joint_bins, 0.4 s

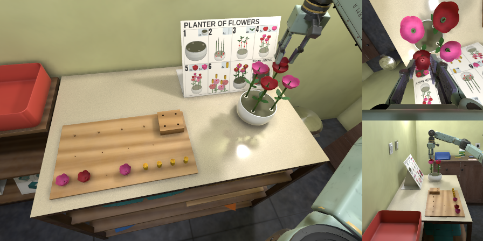R joints 44 109 -77 64 -78 109 -153, 818 -97 256, 1 0 -100, 3 100 0, 33. Torso joints 616. Base. Camera 229 197 629, 59 3 -81, 13 -99 6

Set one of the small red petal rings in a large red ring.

129 127 128 130 128 127 129 58 128 128 128 128
